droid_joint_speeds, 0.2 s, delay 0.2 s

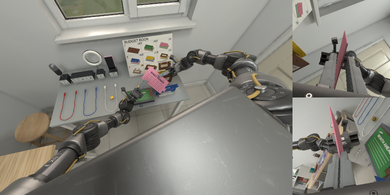R joints 48 59 -69 72 -47 67 -108, 491 -332 208, 4 99 -14, 63 -13 -77, 1. L joints 41 -10 -107 43 56 27 -53, 501 -225 198, 32 -86 41, -63 13 77, 17. Torso joints 769. Base. Camera 110 -32 728, 45 -23 -86, -46 -89 0

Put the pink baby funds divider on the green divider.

[-0.01, 0.00, 0.01, 0.01, 0.00, -0.01, 0.01, 1.00, 0.00, 0.00, 0.00, 0.00, 0.00, 0.00, 0.00, 1.00, 0.000, 0.000, 0.000, 0.00]
